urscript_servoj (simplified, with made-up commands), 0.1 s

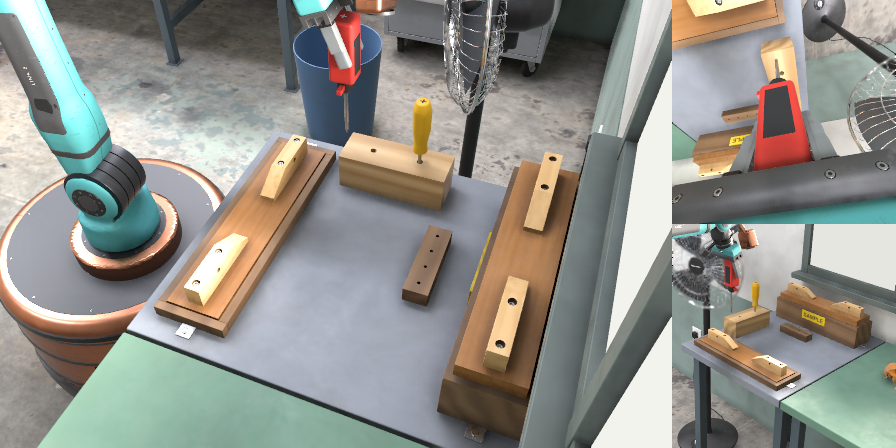R joints -16 -9 100 -2 68 5, 621 153 261, 36 7 -93, -20 98 0, 42. Camera 1087 -575 800, -39 56 -73, 84 54 -3
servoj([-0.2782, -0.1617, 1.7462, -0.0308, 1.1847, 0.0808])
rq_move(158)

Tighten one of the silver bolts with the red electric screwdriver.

servoj([-0.2745, -0.2816, 1.8803, -0.0091, 1.1715, 0.0205])
rq_move(182)
